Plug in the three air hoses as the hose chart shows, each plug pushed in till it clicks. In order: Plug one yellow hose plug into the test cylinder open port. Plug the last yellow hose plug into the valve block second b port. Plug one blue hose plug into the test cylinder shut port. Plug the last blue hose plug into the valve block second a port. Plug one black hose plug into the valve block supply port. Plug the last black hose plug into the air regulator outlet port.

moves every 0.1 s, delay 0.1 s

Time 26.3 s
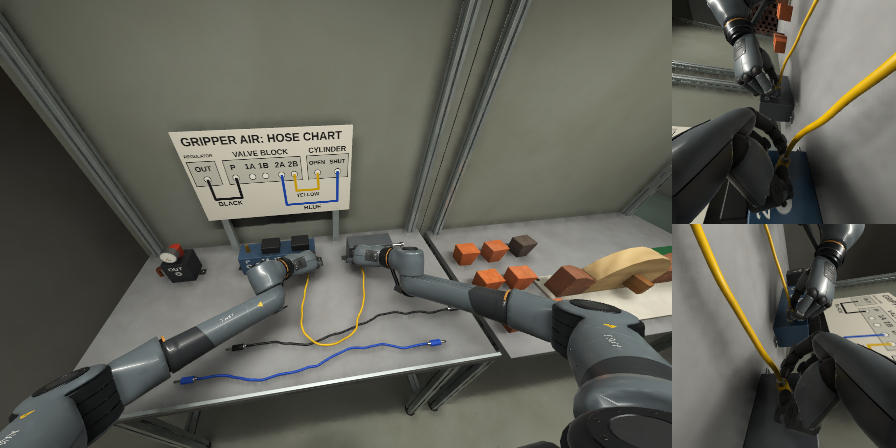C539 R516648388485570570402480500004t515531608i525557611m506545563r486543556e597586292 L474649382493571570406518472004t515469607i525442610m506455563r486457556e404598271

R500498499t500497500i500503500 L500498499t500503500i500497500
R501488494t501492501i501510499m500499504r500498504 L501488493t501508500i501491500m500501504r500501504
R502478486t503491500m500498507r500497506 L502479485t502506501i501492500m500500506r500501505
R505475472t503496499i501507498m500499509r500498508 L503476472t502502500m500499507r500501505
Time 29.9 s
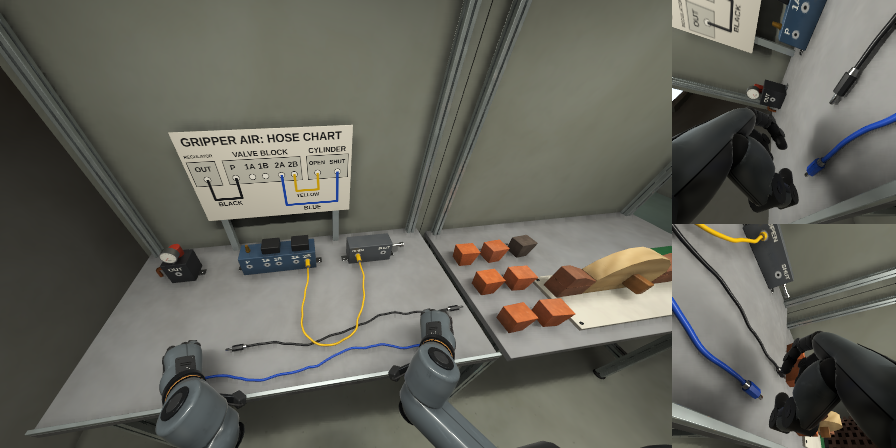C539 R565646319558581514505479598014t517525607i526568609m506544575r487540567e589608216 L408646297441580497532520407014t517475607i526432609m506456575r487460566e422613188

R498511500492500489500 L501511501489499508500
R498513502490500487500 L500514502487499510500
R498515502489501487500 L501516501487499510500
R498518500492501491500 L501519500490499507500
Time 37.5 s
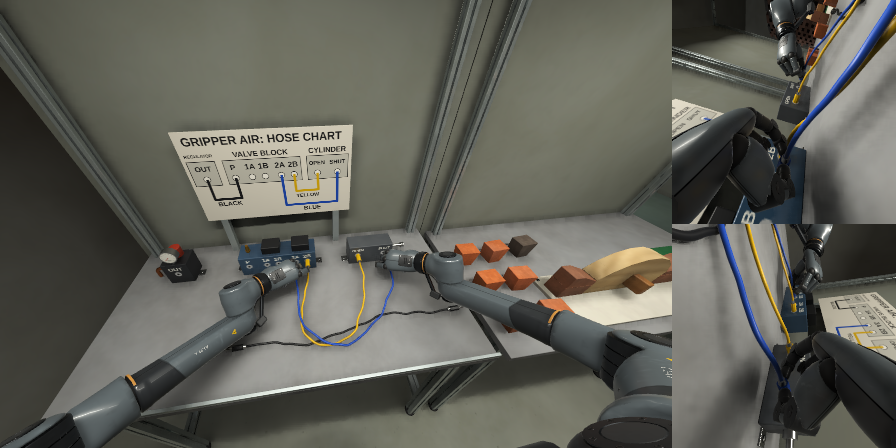C539 R541648384485569571402480499003t516532607i525557610m506545564r486543556e607585279 L465649373514569571415545473003t517469607i525443610m506455564r486457556e399604256

R500499506t505515494i499483487 L499499506
R500499505 L500499505t505485494i499517486
R499500504 L500500504
R499500504 L499500504
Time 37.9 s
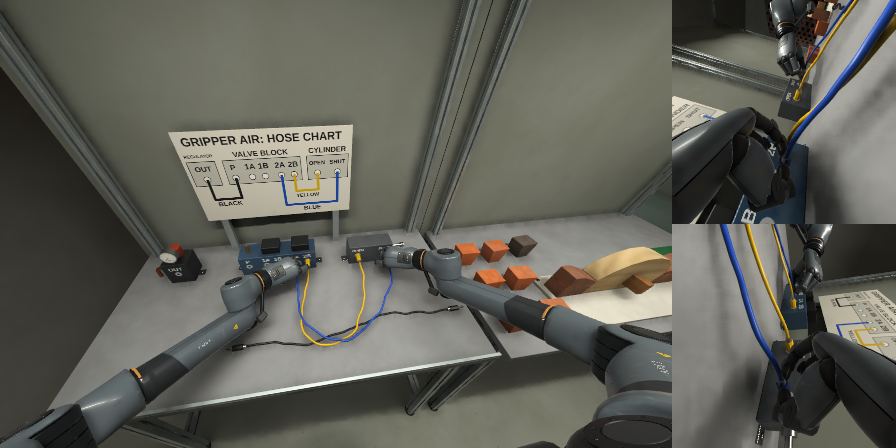C539 R541648387485569571402480499003t517531608i525557610m506545564r486543556e606586281 L465649376514569571415545473003t517469607i525444610m506455564r486457556e400603259

R499500504 L499500504
R500499504 L499500504
L499500503
R501500502
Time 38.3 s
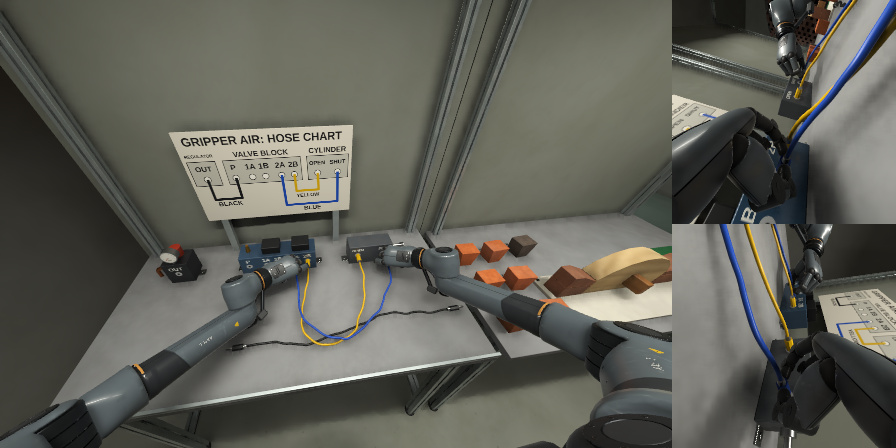C539 R540648388485569571402480499003t517531608i525557609m506545564r486543556e605586283 L465649377514569571415545473004t518469607i525444609m506455564r486457556e400603261

hold
hold
R500500503t505521490i499479483 L499500503t504478490i499521483
R500500504t505523488i499478481 L499500504t504477489i498522482
R500500505 L499500506i498522481
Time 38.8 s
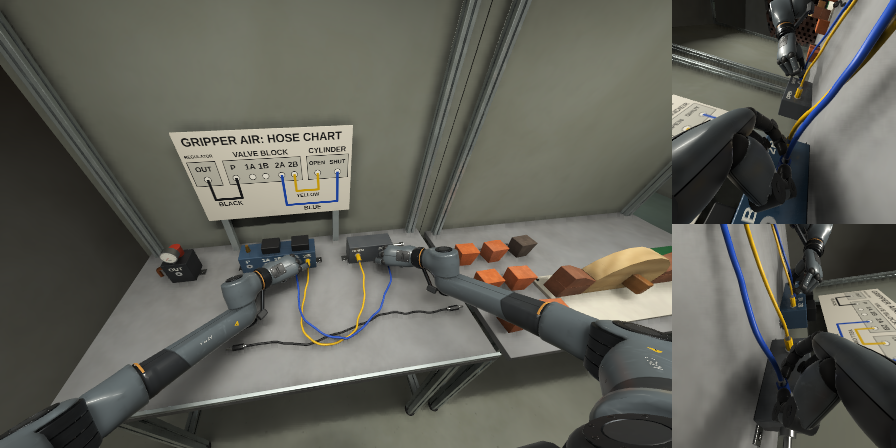C539 R540648388485569571402480499003t517531608i525557609m506545564r486543556e604586283 L465649377514569571415545473004t518469607i525444609m506455564r486457556e400603261

R500500507 L499500508
R499501509 L498500509
R499501510 L498501509
R500501509 L498500509
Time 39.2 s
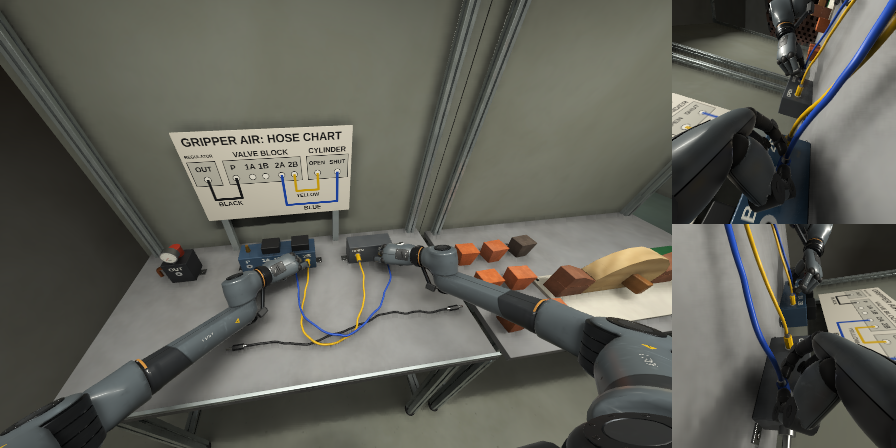C539 R540648390485569571402480499003t517531608i525557609m506545564r486543556e603586284 L464649379514569571415545473003t517469607i525444609m506455564r486457556e401602263

R500500510 L497500510500500500500
R500501512 L497501512
R500501514 L496502514
R500501515 L496502516t503476488i498521484
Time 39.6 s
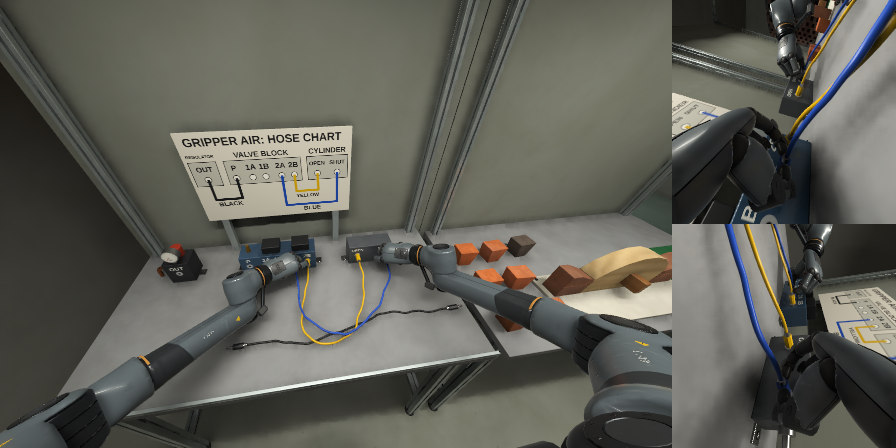C539 R540648392485569571402480499003t518531607i525557609m506545564r486543556e602586287 L464649381514569571415545474004t518470607i525444609m506455564r486457556e402602265

R499501516t503524487i498479484 L496501517
hold
R500501512
hold
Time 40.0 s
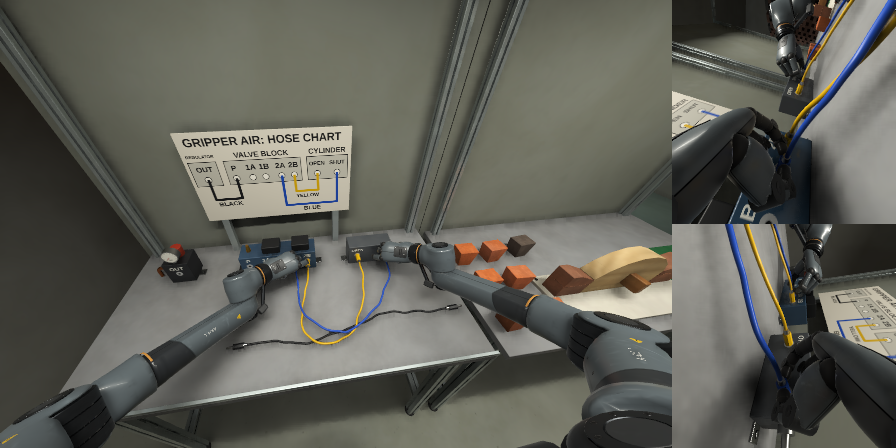C539 R539648394485569571402480499004t518531607i525557609m506545564r486543556e601587289 L464649383514569571415545474004t517470607i525444609m506455564r486457556e402602267

hold
R500501508 L498500508
R501500503 L499499504
R501500500 L500499500
R501500497 L501498497
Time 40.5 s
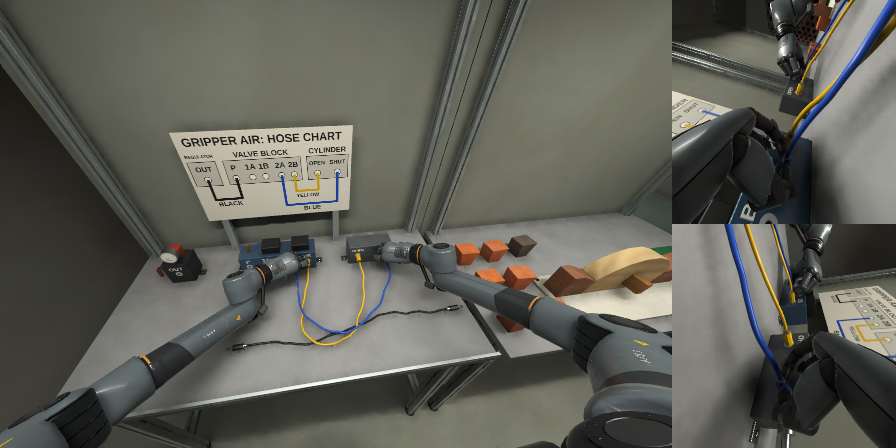C539 R540648392485569571402480499003t517531608i525557609m506545564r486543556e602586286 L464649381514569571415545473003t517469607i525444609m506455564r486457556e402602264

R500500496 L501498496
R500500496
L501498497
Lt506478487i498522482
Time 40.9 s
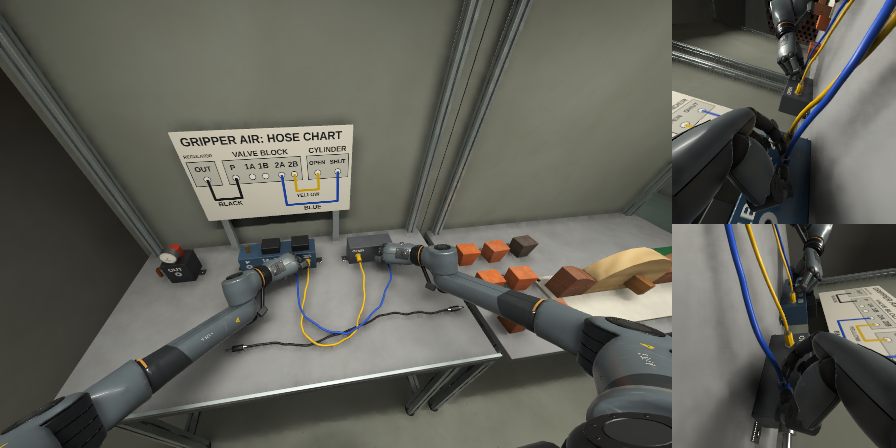C539 R540648390486569571402480500002t515532607i525557610m506545564r486543556e603586284 L464649379514569571415545473002t515468607i525444610m506455564r486457556e401602262

hold
R499498497
Rt507522488i498478483
hold
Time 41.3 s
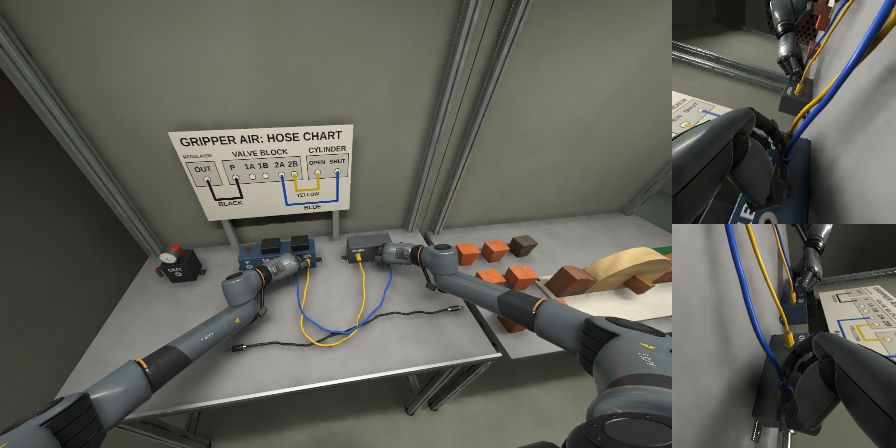C539 R540648390486569571402480500002t514533607i525557610m506545564r486543556e603586284 L464649379514569571415545473002t514468607i525443610m506455564r486457556e401602262

Rt506517491i499482487 Lt506483491i499518487
R499499498t502506497i499493496 L502497498t502494497i499507496
R499499499t500499500i500501500 L502497499t500501500i500499500
Ri500502500 L502498500t500501500
R499499500t500498500i500503500 L501499500t500502500i500498500
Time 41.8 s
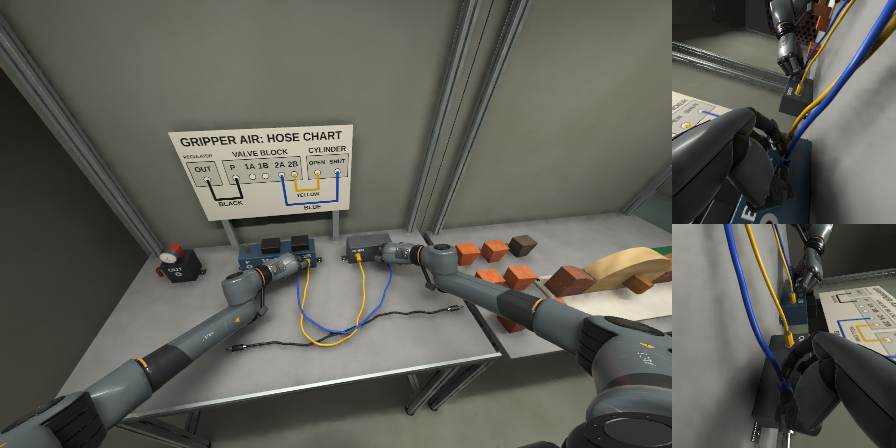C539 R540648391486569571402480500003t514532607i525558610m506545564r486543556e603586284 L464649380514569571415545473004t514469607i525443610m506455564r486457556e401602262

Rt500498500 Lt500502500i500497500
R500498499t501494500i501507499m500500502r500499502 L500498499t500505500i501493500m500500502r500501502
R501489494t502491500i501508499m500499505r500499505 L501488493t501509501i501490499m500501505r500501505
R503479486t503494500m500498507r500499505 L502478484t503508501i501493499m500502507r500503506
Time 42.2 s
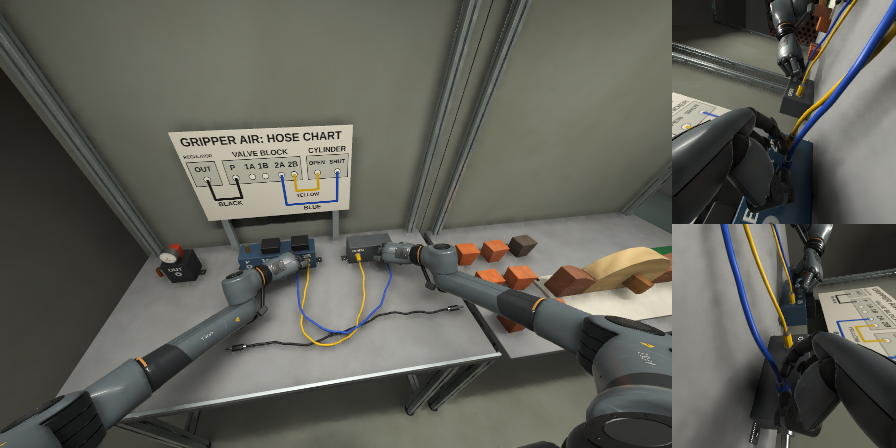C539 R540647390485569571402480499010t514527607i525563610m506545565r486543557e603586284 L465648379514569571415545473010t514473608i525438610m506455565r487458557e401602262

R505475472t502499500m500499507r500499505 L502476470t502502500m500501507r500502506
R507479462500501500500m500500506r500499505 L503479460499499500500t502497499m500500506r500501505
R510487465500507501500r500499504 L500487463498493500500r500500504
R512495475499512502500r500499503 L495496472498487501500
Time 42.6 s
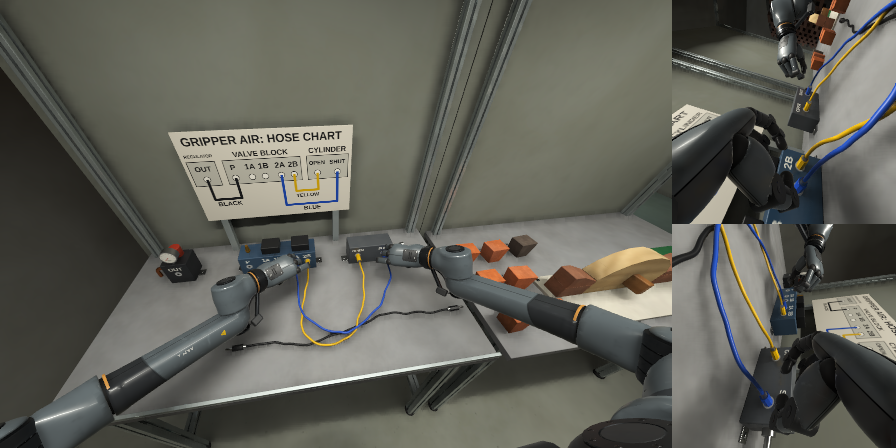C539 R542638378487569571402480502015t517524607i526568609m506543573r487541564e612578276 L465638366512569571416545471016t517477608i526432609m506457573r487460565e392598255

R514501484499515502500m500500501r500499502 L492502479497484501500t500499500m500500501
R516503488499517502500m500500501 L490503483497483501500
R516504488499518502500 L489503483497482501500m500500501
R516503487499518501500 L489503482497482501500e511515476
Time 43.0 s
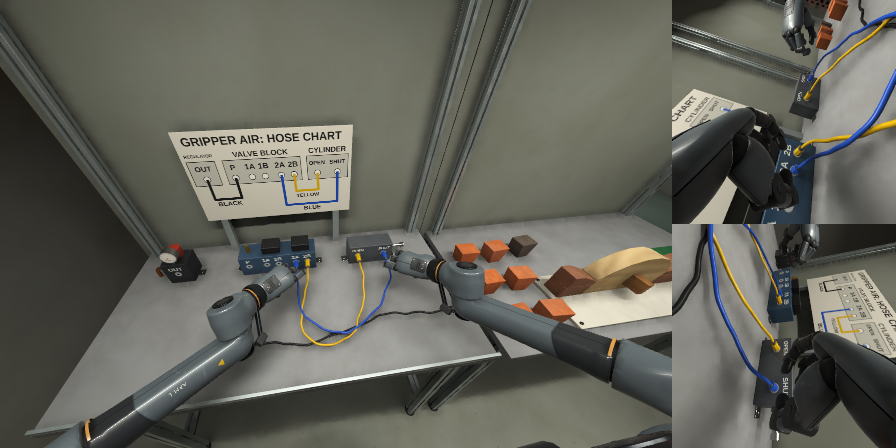C539 R549638371502571571406477525015t517525607i526568609m506544575r487540566e616580263 L461639356495573569425542449014t517475607i526432609m506456574r487460566e392604241

R516503487499517501500 L489503481497482501500
R516504488499517502500 L489503482497482501500
R516504489499518502500 L489503483496482501500
R516503489499518501500 L489503483496482501500
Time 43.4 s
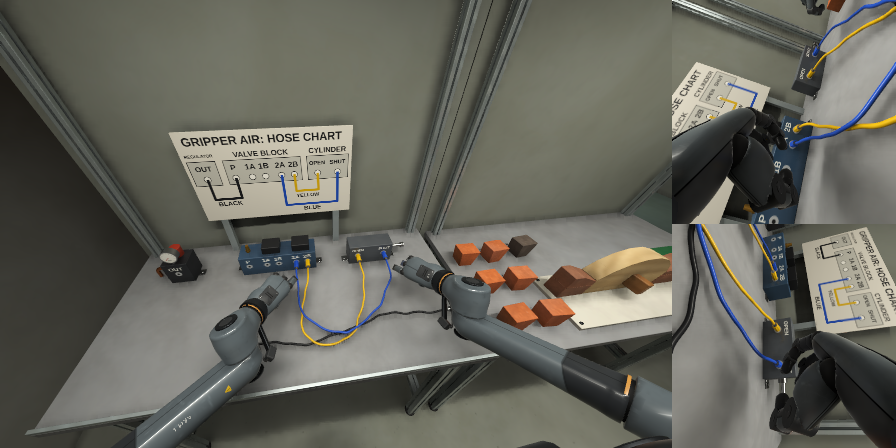C539 R557640365518572567416476549015t517525607i526568609m506544575r487540566e616586252 L455640348476576561441539429014t517475607i526432609m506456575r487460566e397610231

R515503489499517501500e496509484 L489503483497482501500
R516503488499517501500e495509485 L489504483497482501500
R516503488499517501500 L489504483496482501500
R516503489498518502500 L488503483496482501500
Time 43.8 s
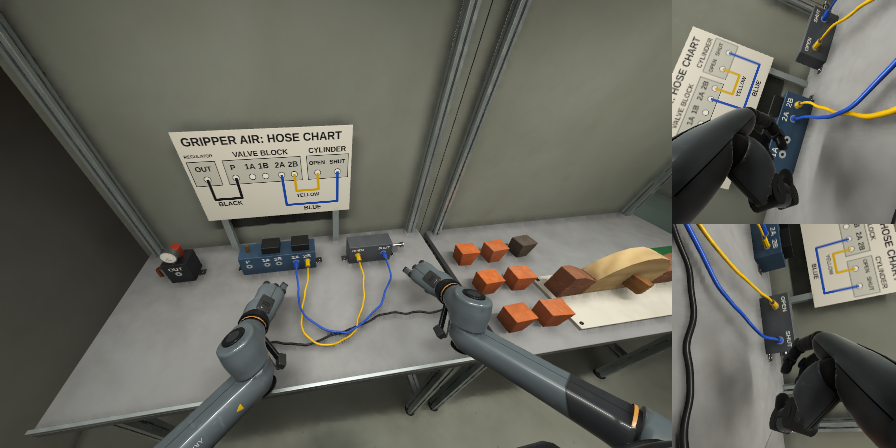C539 R564641361531574560430475567015t517525607i526568609m506544575r487540566e614590244 L450641341463578550459535416014t517475607i526432609m506456575r487460566e405615224

R516503489498518502500 L488503483497482501500
R516503489499517501500 L488504483497482501500
R516502489499517501500 L489504483496482501500e517507497
R516503489499517501500 L489504484496482501500
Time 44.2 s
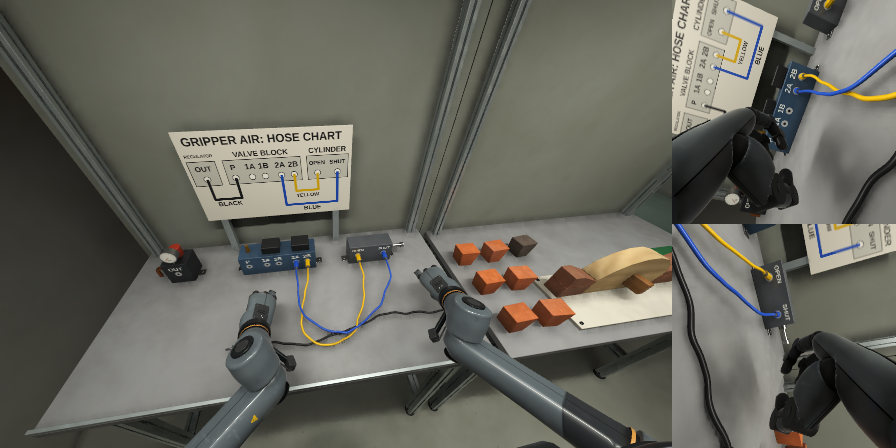C539 R573643355544577546454476585015t517525607i526568609m506544575r487540566e610595238 L444642332450580532487530405014t517475607i526432609m506456575r487460566e413619219

R516504489499517501500 L488504484496482501500
R516503490498518501500 L488504484496482502500
R516503490498518501500 L488503484496483501500
R516503490499517501500 L488503484496483501500
